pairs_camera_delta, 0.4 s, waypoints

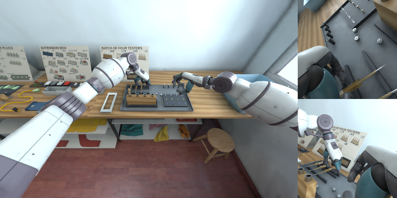R 170 -66 636, -52 49 69, -39 -86 32, 10, tips 24 37 133, 26 80 135, 8 54 93. L -60 -110 841, -17 58 80, -98 -8 -15, 11, tips 24 -36 133, 26 -81 135, 9 -54 93. Base. Head 0 45. Camera 546, 0 -71 -71

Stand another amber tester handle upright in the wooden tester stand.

R: position x=+0 y=+1 z=+0 rotation rx=-0.2 ry=+0.6 rz=+0.1 grip=-1 thumb thumb_x=+0 thumb_y=+0 thumb_z=+0 index index_x=+0 index_y=+1 index_z=+1 middle middle_x=+0 middle_y=+0 middle_z=-1 | L: position x=-2 y=+3 z=+6 rotation rx=+0.4 ry=+0.5 rz=-0.1 grip=+1 thumb thumb_x=+0 thumb_y=+0 thumb_z=+0 index index_x=+0 index_y=+0 index_z=+0 middle middle_x=+0 middle_y=+0 middle_z=+0 | base forward=+0 left=+0 turn_left=+0.0
